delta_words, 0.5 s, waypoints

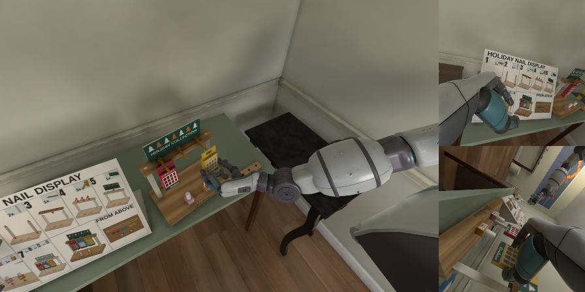R -26 577 389, -65 9 75, -76 0 -65, 34, tips 22 20 153, 22 92 155, 9 55 79. L -500 547 12, 66 65 39, 50 0 -86, 15, tips 22 -33 153, 23 -84 155, 9 -54 93. Base. Camera 1510, 0 76 65, 100 0 0

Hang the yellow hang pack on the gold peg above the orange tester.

R left 12 away 12 cw 2 tipleft 1 close 15t501513498i502487498m500500500 L right 0 close 1t499500500i500501499m499500500 B500500500
